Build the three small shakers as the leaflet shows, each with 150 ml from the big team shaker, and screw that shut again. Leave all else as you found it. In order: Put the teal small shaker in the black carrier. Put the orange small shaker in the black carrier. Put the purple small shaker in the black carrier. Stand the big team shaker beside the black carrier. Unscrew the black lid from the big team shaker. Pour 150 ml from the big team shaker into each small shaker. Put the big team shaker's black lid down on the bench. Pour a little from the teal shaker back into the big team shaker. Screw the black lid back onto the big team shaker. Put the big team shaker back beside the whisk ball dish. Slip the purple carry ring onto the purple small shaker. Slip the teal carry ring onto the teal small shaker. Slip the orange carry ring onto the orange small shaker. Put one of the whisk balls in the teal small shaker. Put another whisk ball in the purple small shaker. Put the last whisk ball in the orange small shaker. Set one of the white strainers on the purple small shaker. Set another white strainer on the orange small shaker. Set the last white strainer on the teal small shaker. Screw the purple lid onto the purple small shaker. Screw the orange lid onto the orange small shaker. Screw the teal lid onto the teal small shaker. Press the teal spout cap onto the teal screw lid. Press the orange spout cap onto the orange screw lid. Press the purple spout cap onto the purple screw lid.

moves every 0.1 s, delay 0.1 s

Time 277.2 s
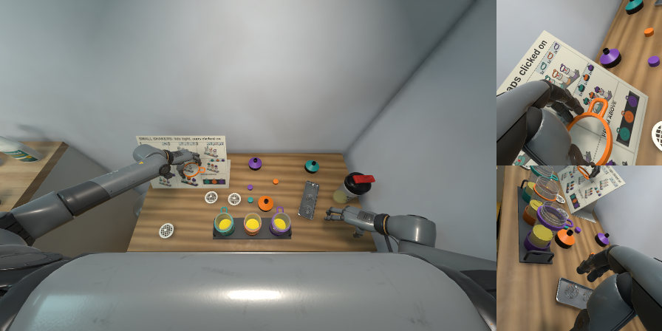C558 R589666286499600500424499564096t517490623i529603624m506603624r487540566e627544228 L435664352501600501437501422072t517499624i527410625m506409624r486458557e382582259 E500558

L534485507500482500500e521531497
L534491504501482500500e524532498
L533496501501482501500
L532498498500482501500
L531500495500482500500
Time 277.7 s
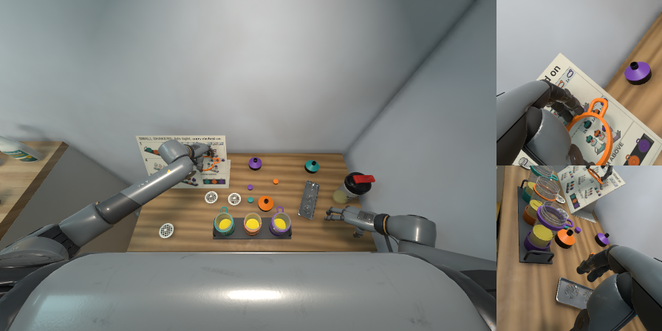C558 R589666286499600500424499565096t517490623i529603624m506603624r487540566e627544228 L453657355500600501467501406072t517499624i527410625m506409624r486458557e394598258 E500558

L530502492501483500500
L530503489501483500500
L529503485500483500500
L528503483500482501500
L528503480500482501500
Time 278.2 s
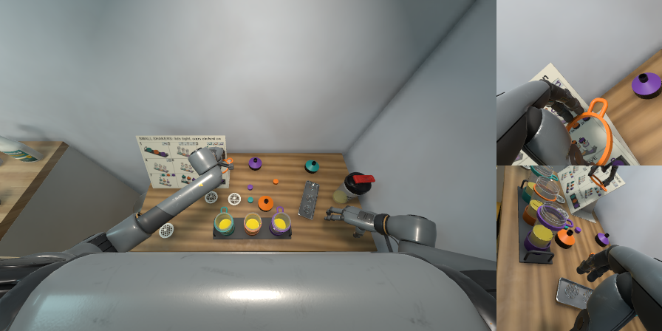C558 R589666286499600500424499564096t517490623i529603624m506603624r487540566e627544228 L470657350501600501501501400072t517499624i527410625m506409624r486458557e411611255 E500558

L527503477500483500500
L526503473500483500500e526510491
L525503471500483500500
L523503468499483500500
L523503465499483501500
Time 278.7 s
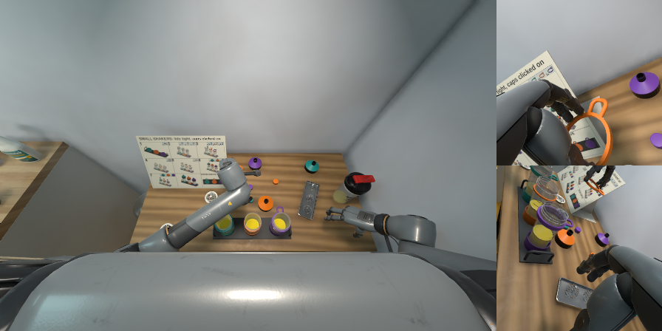C558 R589666286499600500424499564096t517490623i529603624m506603624r487540566e627544228 L484659337500600501534501406072t517499624i527410625m506409624r486458557e426618250 E500558

L523502463500483501500
L522503460500482500500
L520503456499482500500e524502478
L519503454499483500500e522501477
L518503453500484500500e522499475
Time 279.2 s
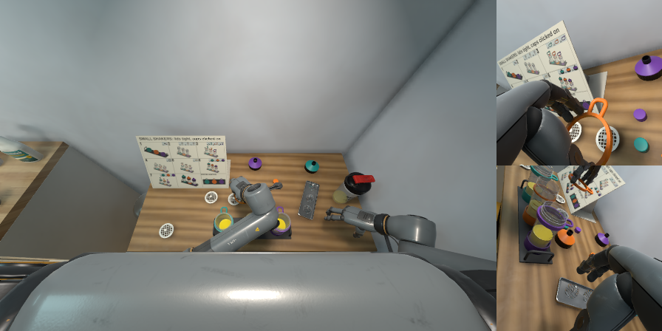C558 R589666286499600500424499564096t517490623i529603624m506603624r487540566e627544228 L496661315500600501564501423072t517499624i527410625m506409624r486458557e441621239 E500558

L517504453500485500500e520497474
L513506462499488500500e516497479
L508508474499491500500
L504506487
hold
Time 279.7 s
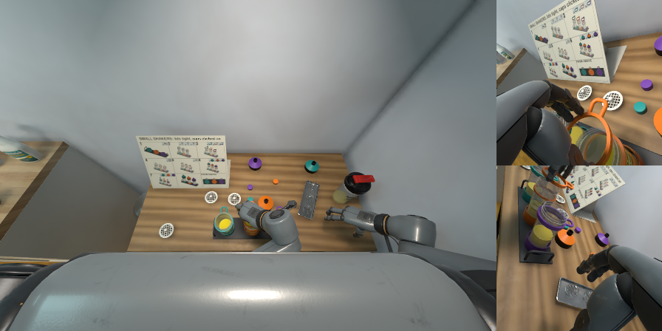C558 R589666286499600500424499565096t517490623i529603624m506603624r487540566e627544228 L504663294500600501581500441072t517499624i527410625m506409624r486458557e450620227 E500558

hold
hold
L500505500
L501510500
L501508500
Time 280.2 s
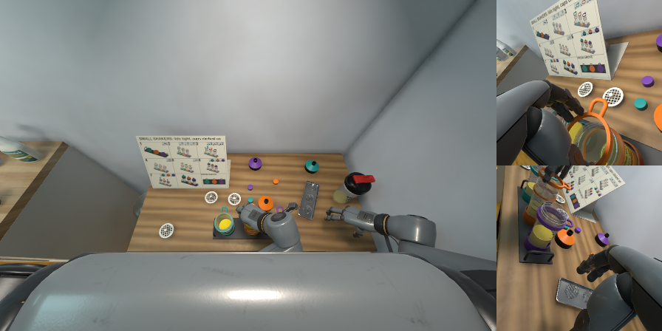C558 R589666286499600500424499564096t517490623i529603624m506603624r487540566e627544228 L504665293500600500581500442072t517499624i527410625m506409624r486458557e451620226 E500558

hold
hold
hold
L500501500
L500503500
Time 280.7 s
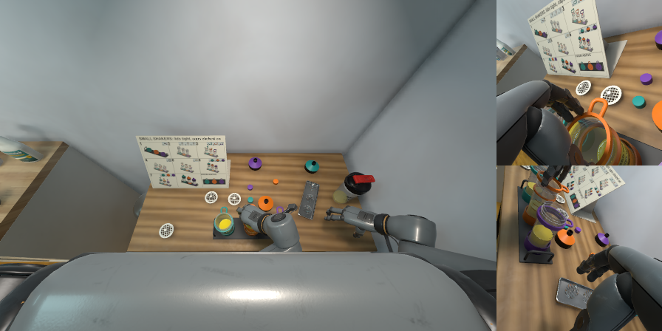C558 R589666286499600500424499564096t517490623i529603624m506603624r487540566e627544228 L505667293500600500581500442072t517499624i527410625m506409624r486458557e451620226 E500558

L500505501
L500506501
L500506500
L500505500
L499505500
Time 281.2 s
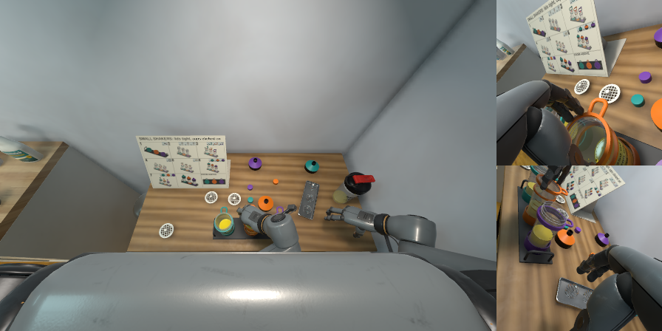C558 R589666286499600500424499564096t517490623i529603624m506603624r487540566e627544228 L505669293500600500581500442072t517499624i527410625m506409624r486458557e451620227 E500558

L500506500
L500506500
L500505500
L500505500
L499506500
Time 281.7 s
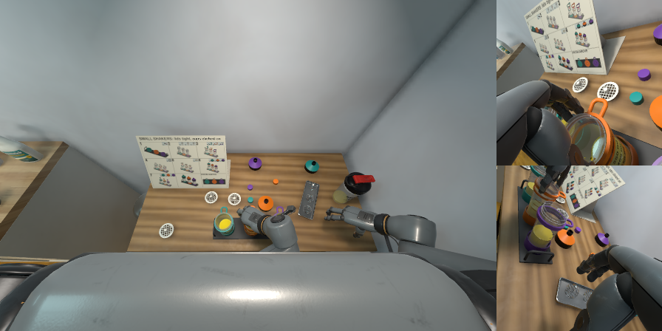C558 R589666286499600500424499564096t517490623i529603624m506603624r487540566e627544228 L505672293500600500581500442072t517499624i527410625m506409624r486458557e451620227 E500558

L499505500
L500504500
L500504500
L500503500
L500503500
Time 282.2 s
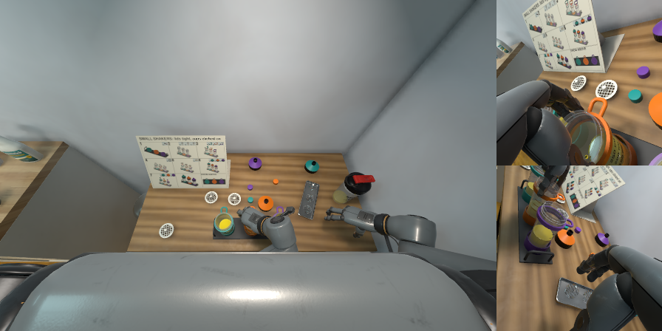C558 R589666286499600500424499564096t517490623i529603624m506603624r487540566e627544228 L505675293500600501581500442072t517499624i527410625m506409624r486458557e451620227 E500558

L500500500
hold
hold
hold
hold
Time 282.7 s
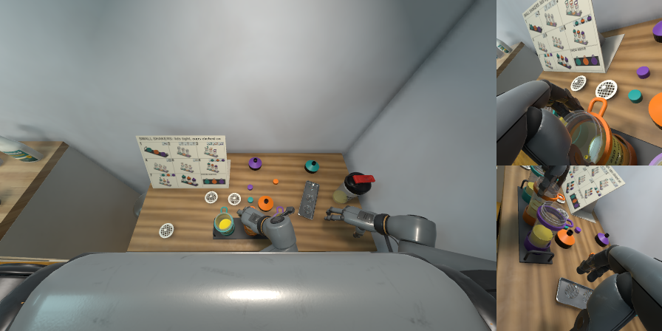C558 R589666286499600500424499565096t517490623i529603624m506603624r487540566e627544228 L505675293500600501581500442072t517499624i527410625m506409624r486458557e451620227 E500558

hold
Lt501494501i500502500m500503500
Lt500501500i500501500m500501500
Li500499500m500499500
Lt500501500i500498500m500498500
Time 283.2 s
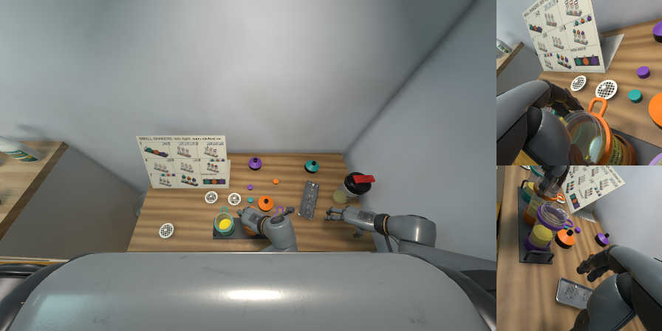C558 R589666286499600500424499564096t517490623i529603624m506603624r487540566e627544228 L505675293500600501581500442074t517500624i528410625m506409624r486458557e451620227 E500558

Lt500501500i500497500m500497500
Lt500502500i500497500m500497500
Lt500508499i501491500m500491500r500501504
Lt500508499i501491500m500490500r500501505
Lr500501505
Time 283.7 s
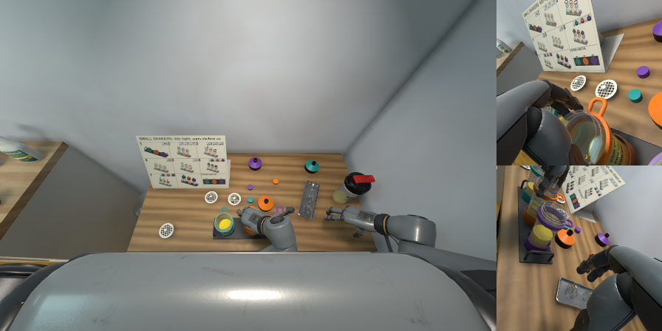C558 R589666286499600500424499564096t517490623i529603624m506603624r487540566e627544228 L505675293500600500581500442083t517504623i528404625m506404624r487458557e451620227 E500558

Lt500502500i500498499m500497500r500501506
Lr500501505
hold
hold
Lr500500501
